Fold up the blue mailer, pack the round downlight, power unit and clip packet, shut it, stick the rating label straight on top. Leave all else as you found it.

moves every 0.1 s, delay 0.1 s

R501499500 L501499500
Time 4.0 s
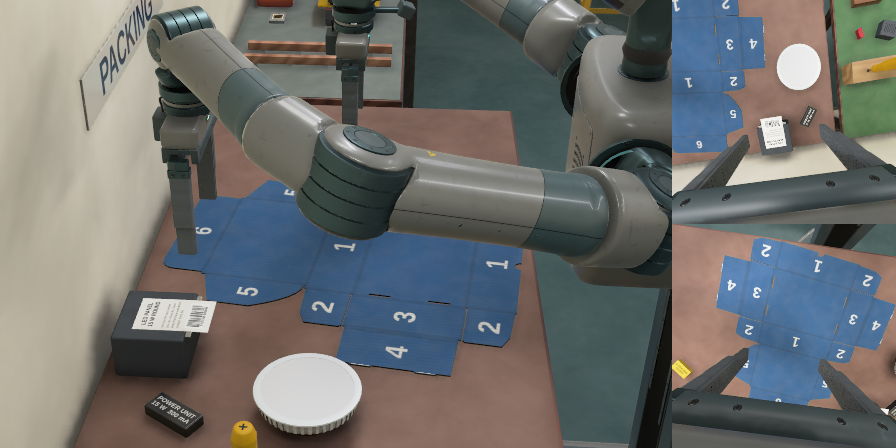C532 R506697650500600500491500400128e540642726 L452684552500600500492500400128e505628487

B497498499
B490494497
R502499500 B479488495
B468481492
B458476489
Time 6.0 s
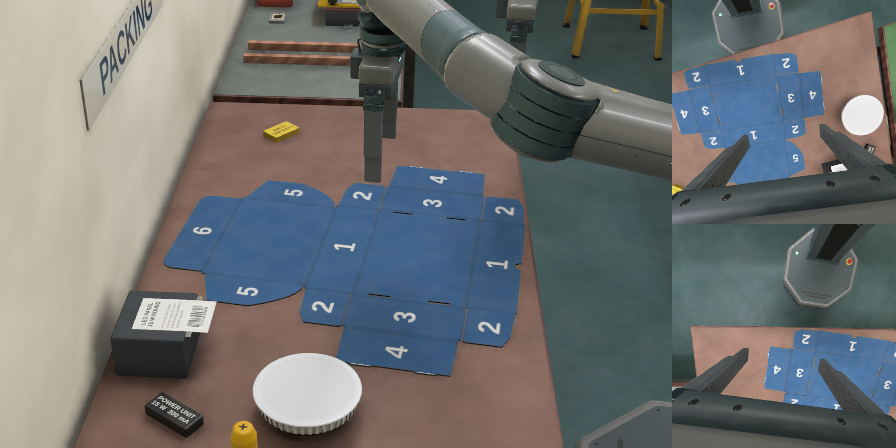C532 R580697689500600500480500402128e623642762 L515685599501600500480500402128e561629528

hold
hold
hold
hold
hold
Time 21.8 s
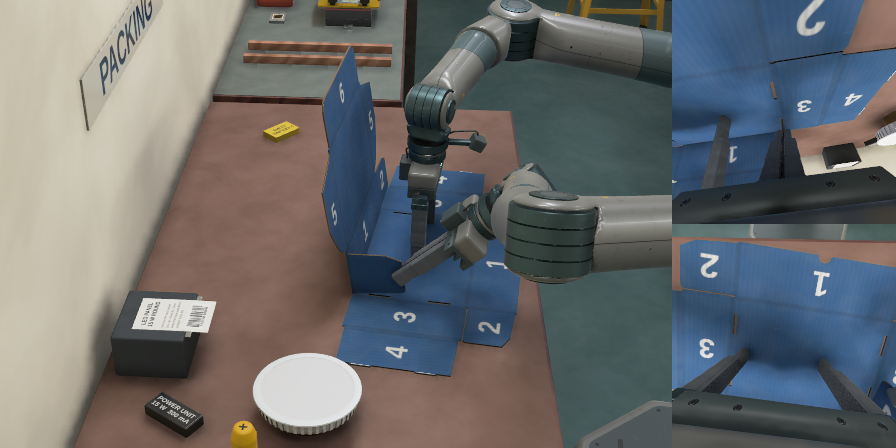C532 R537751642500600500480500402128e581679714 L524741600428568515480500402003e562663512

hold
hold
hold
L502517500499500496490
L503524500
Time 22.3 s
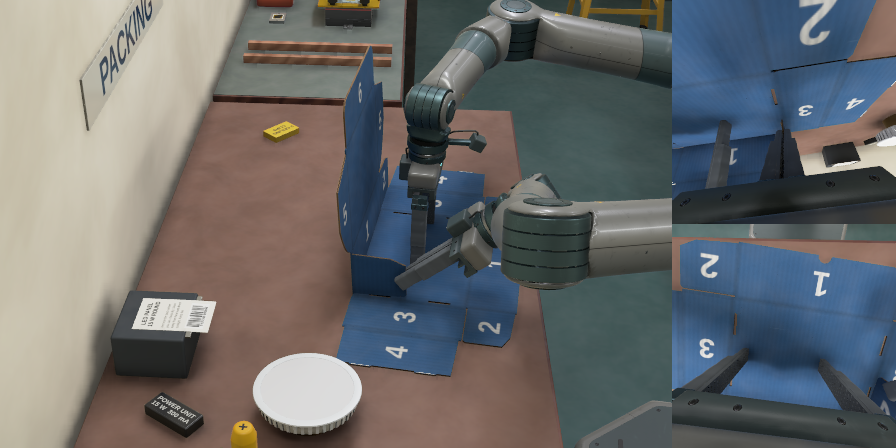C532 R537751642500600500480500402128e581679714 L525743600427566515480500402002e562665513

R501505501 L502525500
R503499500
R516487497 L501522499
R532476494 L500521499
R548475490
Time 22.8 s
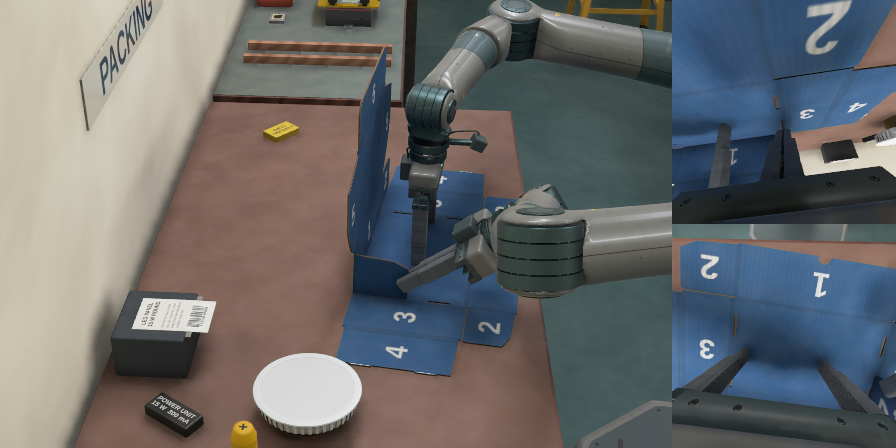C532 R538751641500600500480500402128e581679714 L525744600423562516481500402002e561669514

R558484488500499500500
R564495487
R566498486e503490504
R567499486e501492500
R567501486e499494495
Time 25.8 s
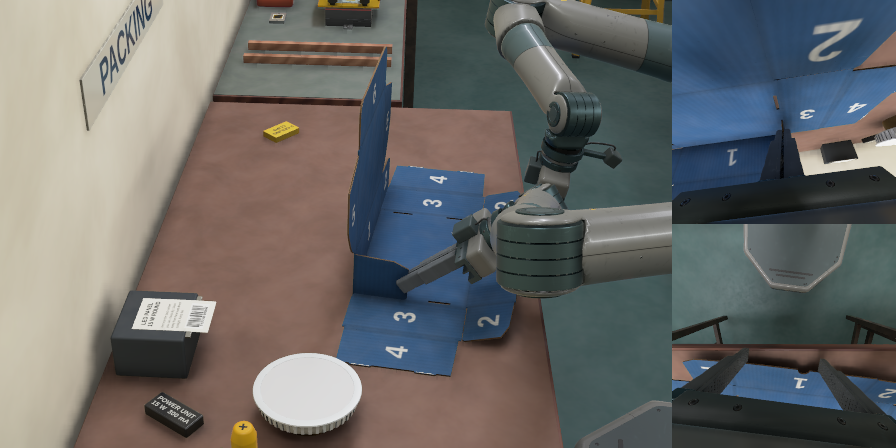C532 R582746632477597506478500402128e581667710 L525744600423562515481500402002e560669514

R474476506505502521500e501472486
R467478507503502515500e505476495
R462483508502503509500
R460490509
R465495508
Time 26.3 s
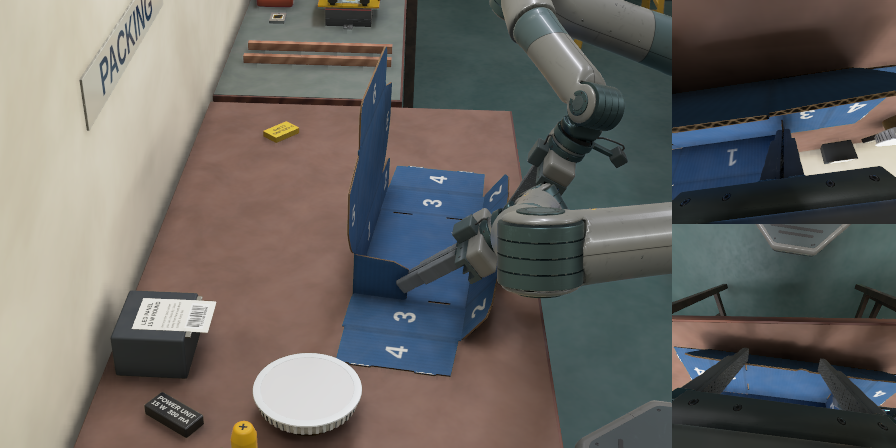C532 R571737634458590509478499402128e583659709 L525744600423562515481500402002e560669514

R472497507 L502519499499501497500
R482498504 L501518499500501501500
L501517499501501506500e496521504
L501517499502501511500e494527506
L501516499502500513500
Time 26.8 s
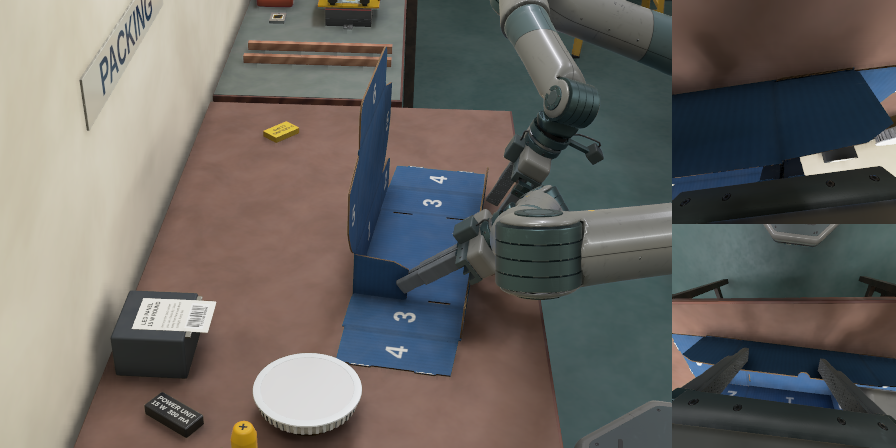C532 R564737636458590510477500403128e584659711 L525744600421560515481500402002e560670514

L501516499502500510500
hold
hold
R498500501500501501500
L501516499500501502500
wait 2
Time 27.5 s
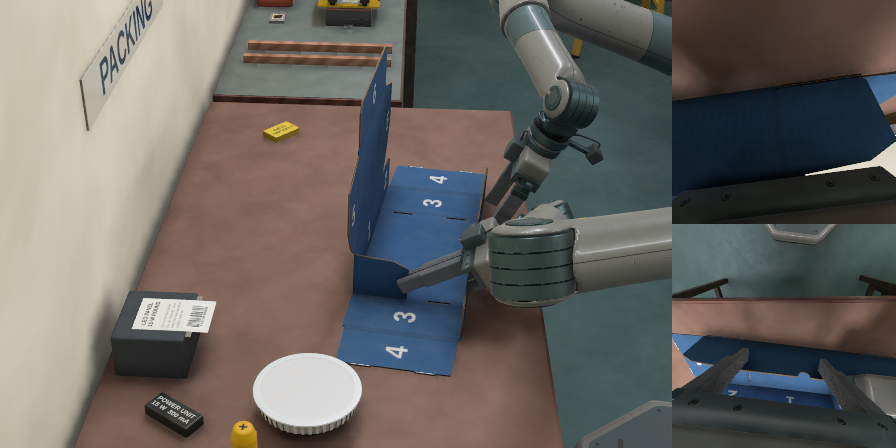C532 R564737636458590510477500403128e584659711 L525744600416552516481500402002e559674515

L499516499500501504500
R499499503 L497516499501501506500
R506500516500501499500
R514500533499501496464
R516502550498500491500
R515503560497499485460
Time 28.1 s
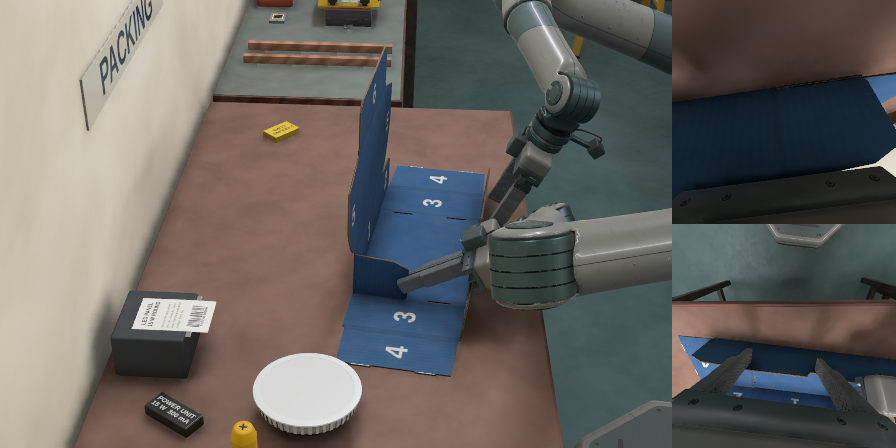C532 R567737644461592509477500403092e588660720 L525744600415549517481501402002e559676515

R513503564496499481470e543511574 L497516500500500503500
R512503565495498479460e548512572
R511503564495498478469
R507503562495498479464
R488501547497499485500 L497516499
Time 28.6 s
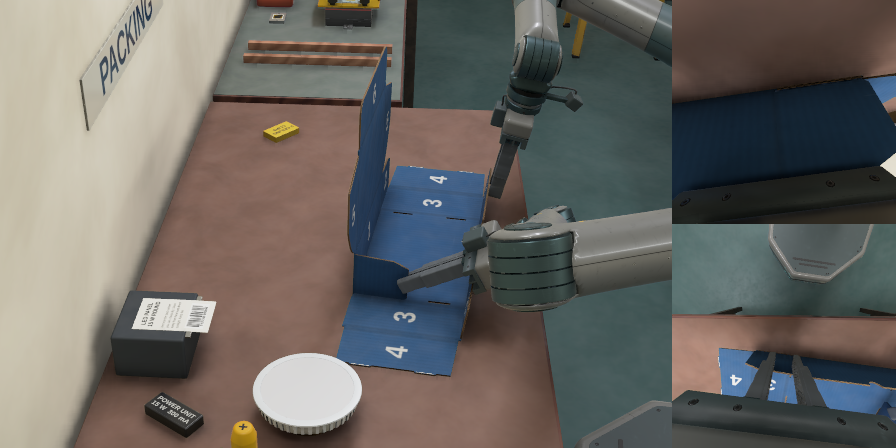C532 R572738667485599503480500402016e602664744 L525744600415549517481501402002e559676515

R466499529
R450497506
R444497489e474498473
R449498472e466496462
R458498459e464495456
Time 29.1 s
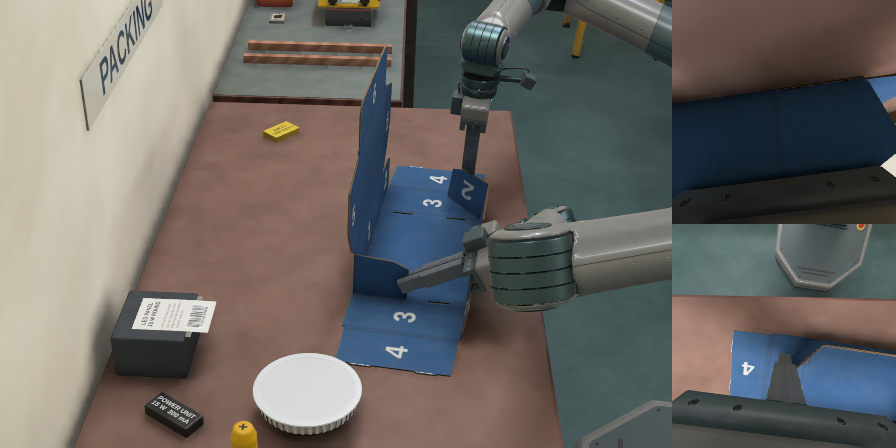C532 R558737675495600501480500402000e605668748 L525744600415549517481500402002e559676515

R471499451e466497456
R485500448e470498458
R499501449e476496463
R510502453
R518502461
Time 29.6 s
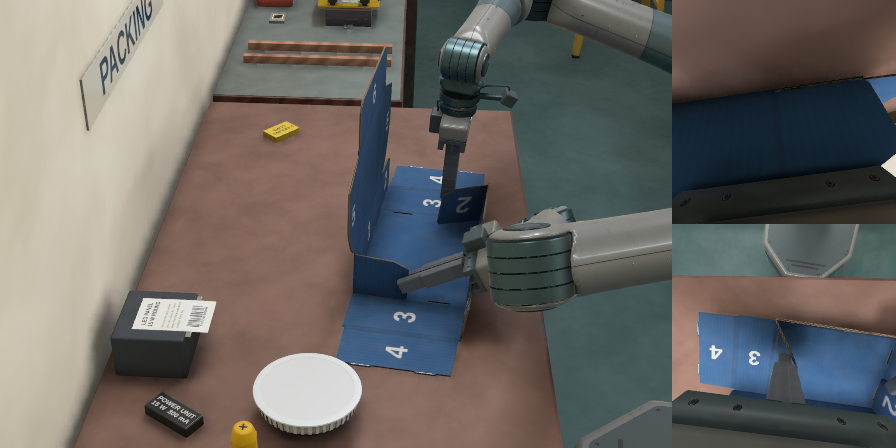C532 R550737654495600502480501402000e590665729 L525744600414549517481500402002e559676515

R521502470
R516501481
hold
hold
hold
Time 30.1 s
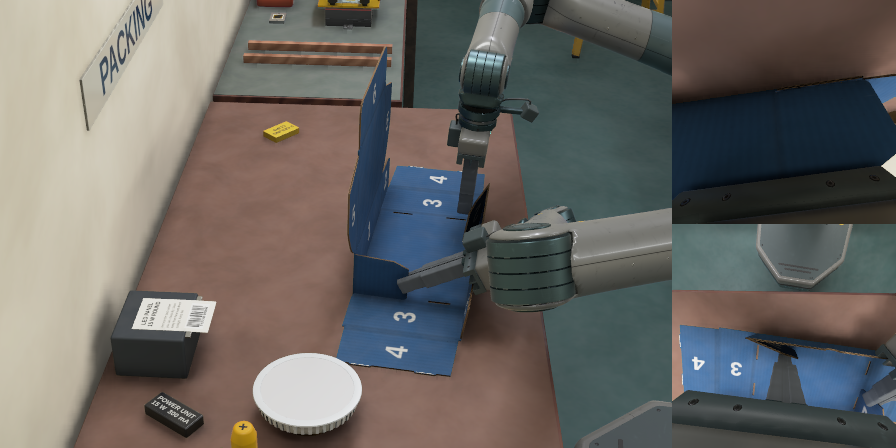C532 R556737646494600502480500402000e588664724 L525744600414549517481500402002e559676515

R500501500
hold
hold
hold
R498502500
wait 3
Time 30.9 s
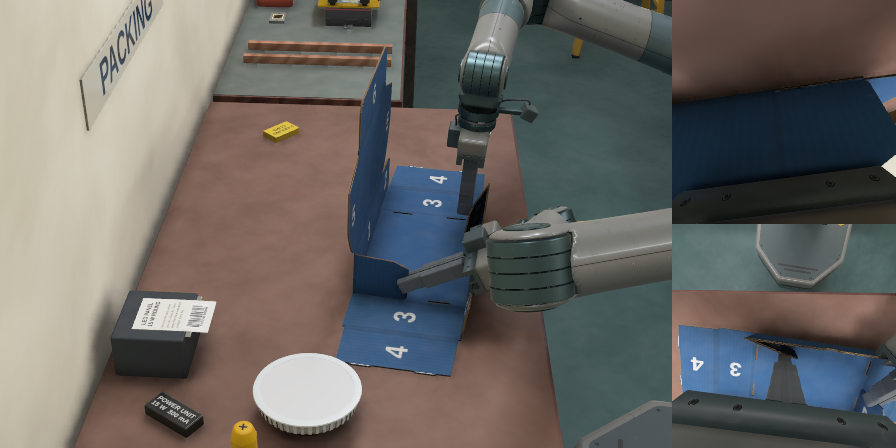C532 R555738646495600501480500402000e588665724 L525744600414549517481500402002e559676515

hold
R496481505499500500500 L498516498
R492463513497500500500 L499516497
R485460528491500500500 L500516497
R481473542485500500500
R477489552480500501500
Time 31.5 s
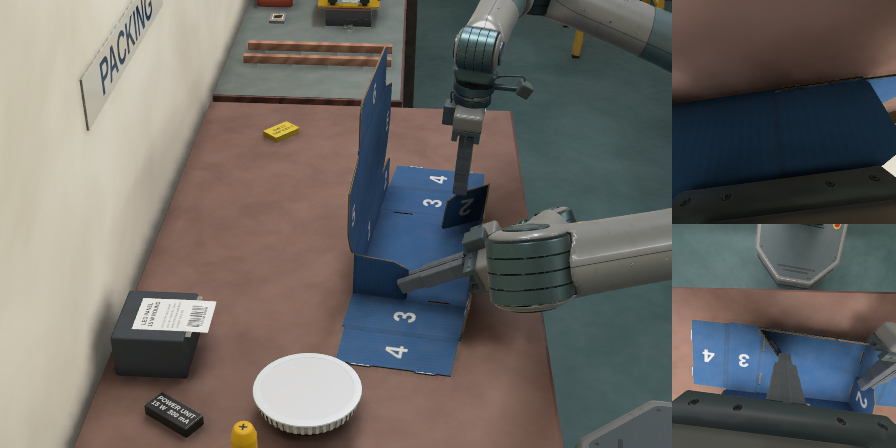C532 R552728651494600496480495402000e591662728 L525744600414549517481501402002e559676515

R475498557478499501500e542533562
R474503557478499502500e542534555
R473508556479500502500
R472514555480500503500
R471519553482500504500
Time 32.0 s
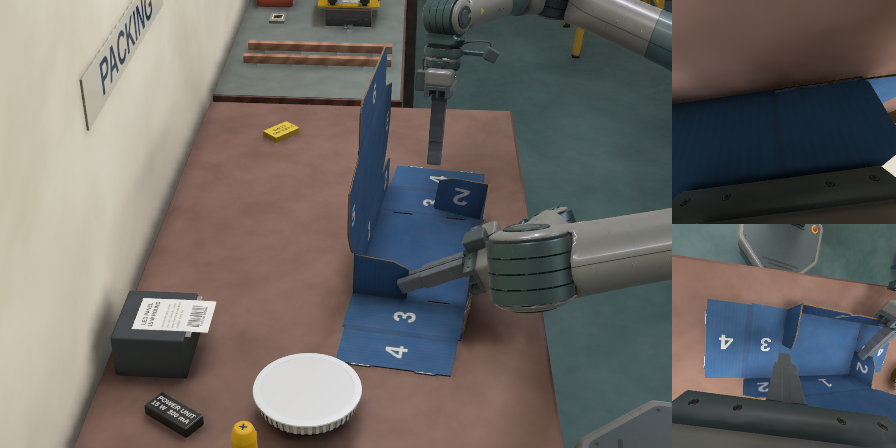C532 R541729676493593464482463409000e610677755 L525744600414549517481501402002e559676515

R470523552483500504500
R467523549483501504500
R458519543484501503500
R451514532487500503500
R456509507491500503500
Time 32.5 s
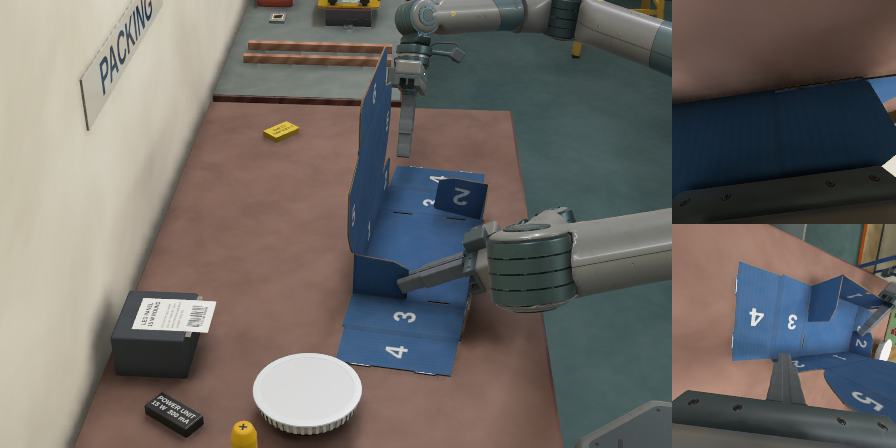C532 R528736694489582444483443420000e616689760 L525744600414548517480500402002e559676515

R469506482496500502500e475505479
R493503468
R514501467502501501500
R532501471508503502500
R541501472514505504500
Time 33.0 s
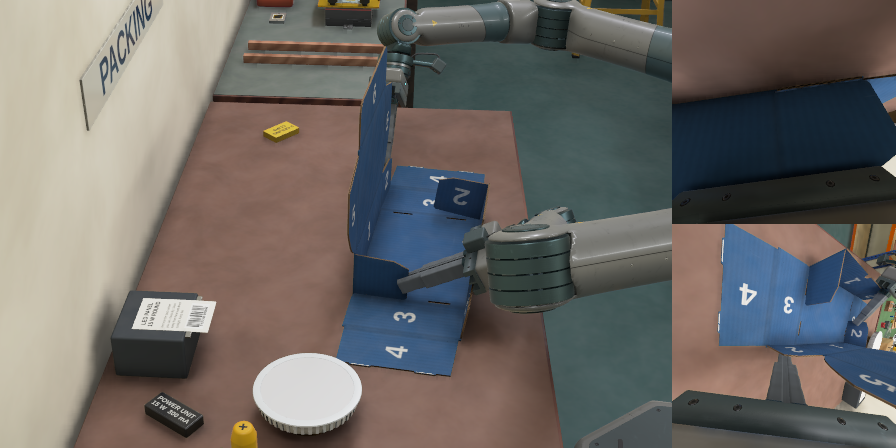C532 R522738688487579440484439422000e610692755 L525744600414548517481500402002e559676515

R541500464520505505500
R536501455522505506500
R523500448522505507500
R511500444522506508500
R497500447521505509500e456470455
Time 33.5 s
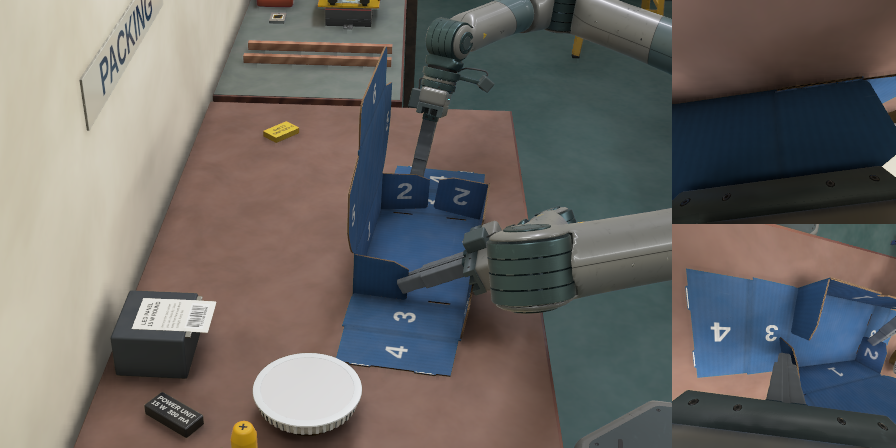C532 R536739672474592470481465408000e610680755 L525744600414548517480501402002e559676515

R488501444519504510500
R477501441516501511500
R465503440512500512500
R499500497499499500510 L498502496501500500500 B500500500
R499500497499499500505
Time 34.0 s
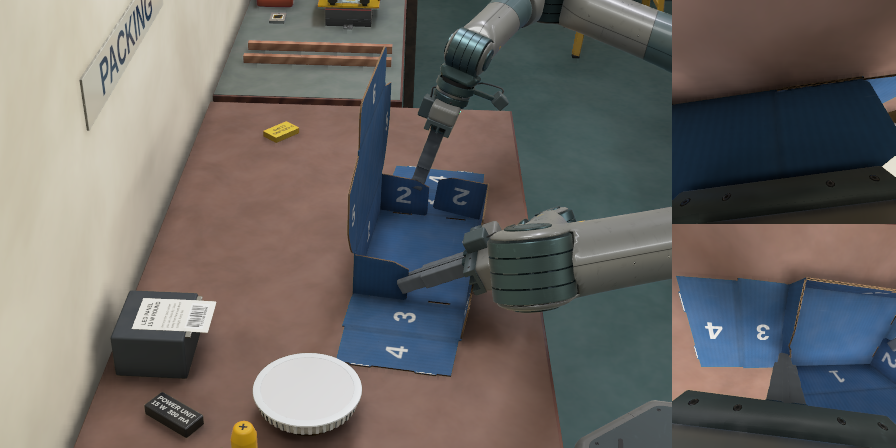C532 R535738668469594487478480405007e602673747 L525744600414548517481500402002e559676514

hold
L499502497
L499502497499500501500
hold
hold
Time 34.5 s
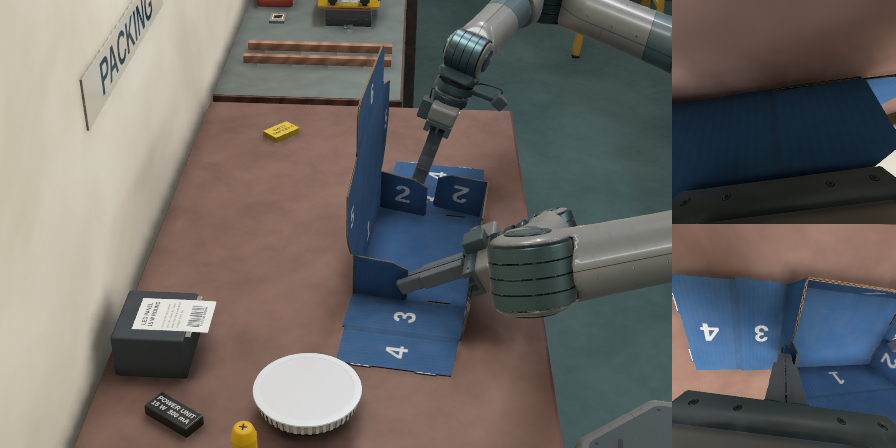C532 R535738667469594486479479405000e603674747 L525744599415549518480502402002e560676513

hold
hold
L499503500499500502500
R501500499 L499504502498500503500
R502499497500499500500
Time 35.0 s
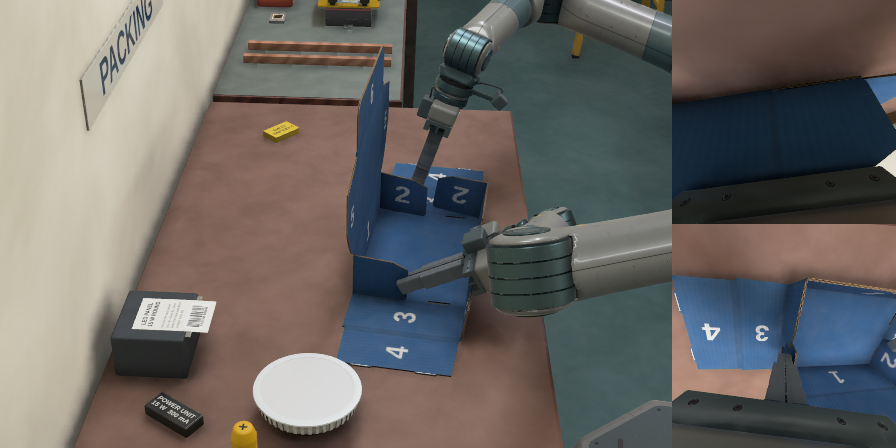C532 R535738667469594486479479405000e603674747 L525744599415549517480501402002e560676514

R502498496499498500500
R501499500500500500500 L500499500500500500500
R501500502500500500500
hold
hold
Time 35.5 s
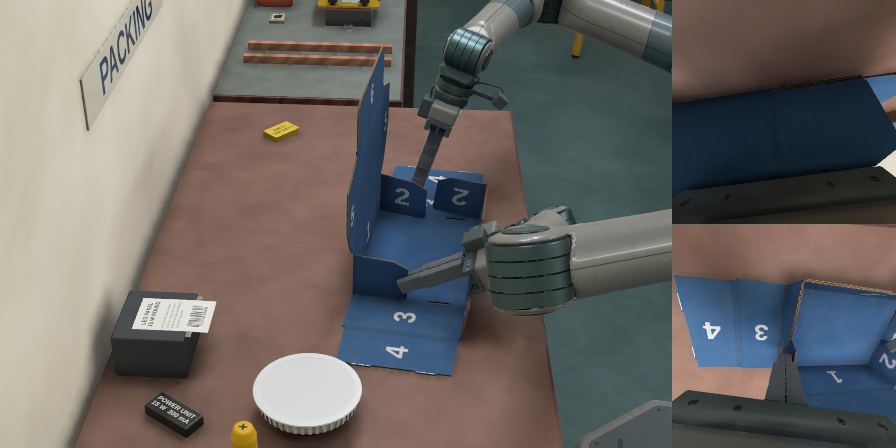C532 R535738667469594486479479405000e603674747 L525744599415549517480500402002e559676514

hold
L501500500
R502499499
R502499497499499500500
R502498494500498500500
R501498493
R501497492
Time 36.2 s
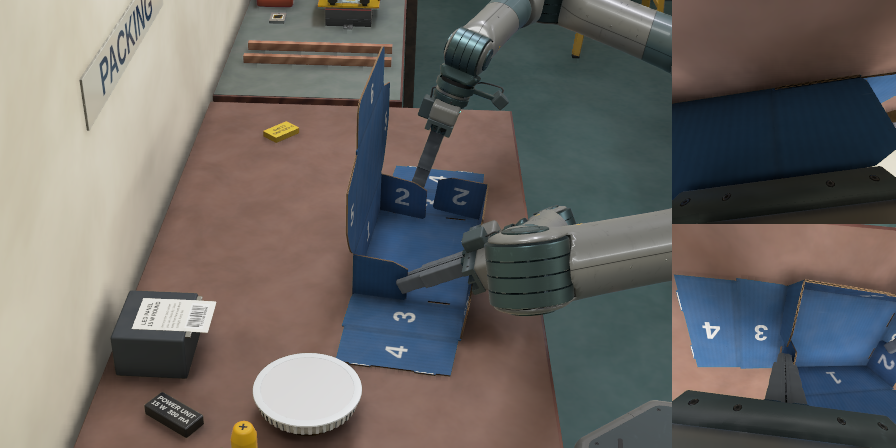C532 R535738666469594485481479404000e603673747 L525744600415549517480500402002e559676514

R500497492
R499497492500500501500
R499497492
R498497492500500502500
R499497494
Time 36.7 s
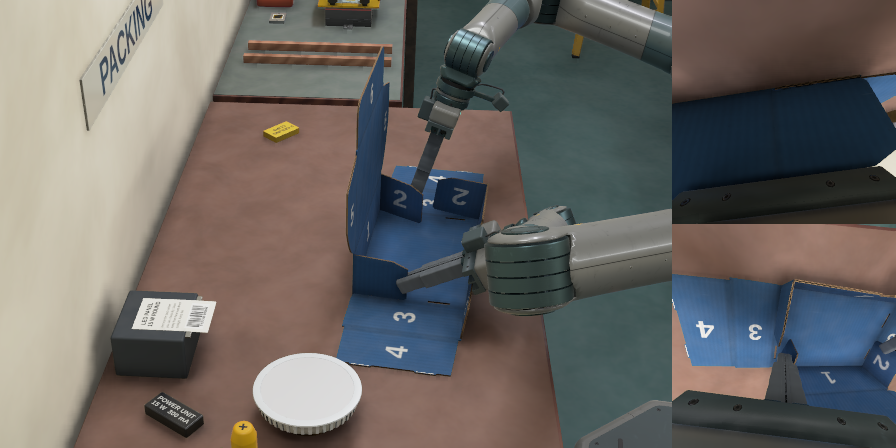C532 R535737663469594486481479404000e601673745 L525744599415549517480500402002e559676514

hold
hold
R501499499
hold
hold
hold
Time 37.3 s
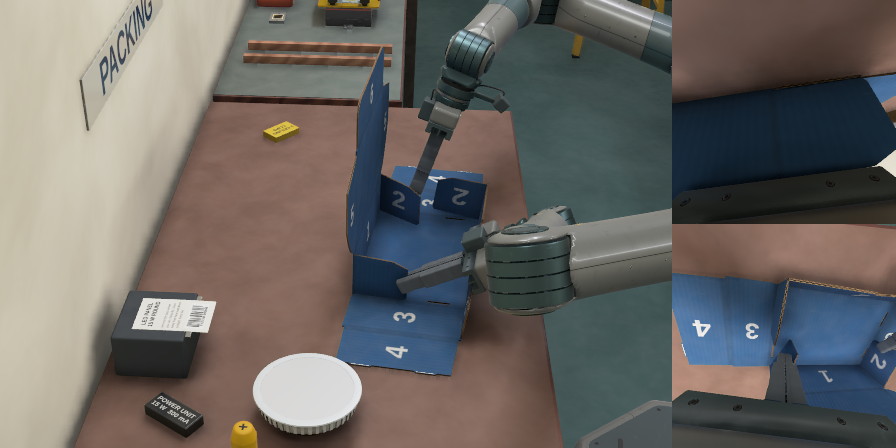C532 R535736662468594486481479404000e600673744 L525744599415549517480500402002e559676514

hold
R502498499
hold
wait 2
R495500493500500502500 L501502500500500502500
R488502486501500503500 L501504500
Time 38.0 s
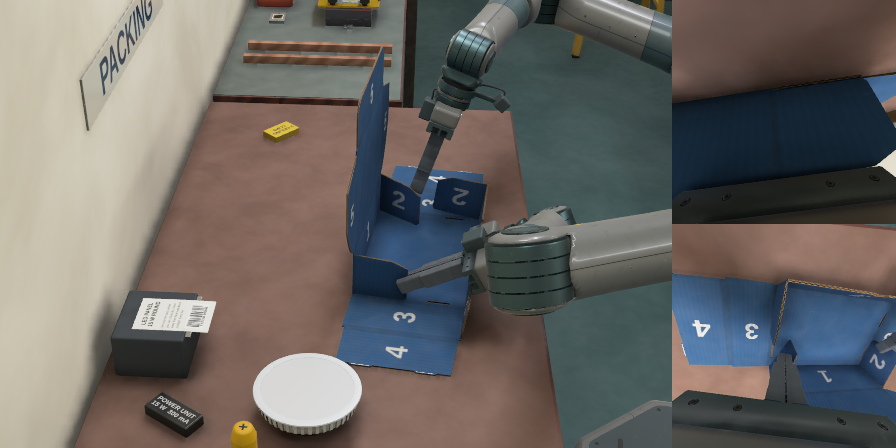C532 R535736661467593486481479404000e600673744 L525744599415549517480500402002e559676514

R478504477506501506500 L500506500500499503500
R471505473510502509500 L500508500
R468504476511502512500 L500509499
R469503482510502513500 L500510499
R477501491507502510500
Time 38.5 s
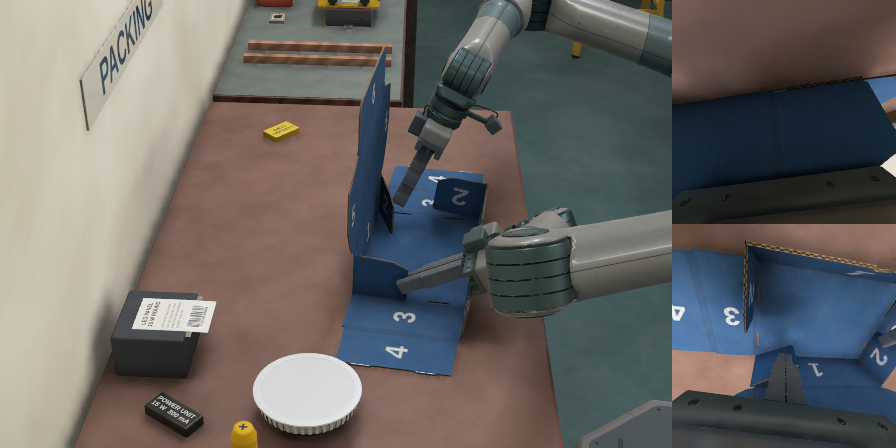C532 R525738653458591495481486403000e592672733 L525744599414548517481500402002e559677514

R487497496
R499480501
R509462506500500499500
R518459522501499493500
R526470538503499487500
